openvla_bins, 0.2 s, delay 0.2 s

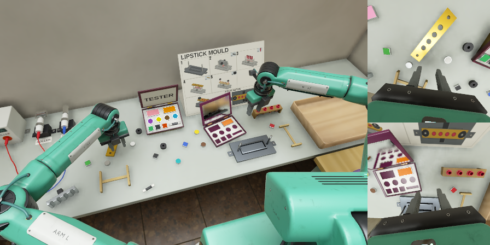R 311 -53 1010, -1 61 80, 89 -36 28, 43. L -274 98 952, -2 59 81, 90 -34 28, 38. Base. Camera 886, 0 -61 -80

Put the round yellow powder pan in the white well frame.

96 134 127 128 128 128 99 121 135 126 148 126 139 88 128 128 128
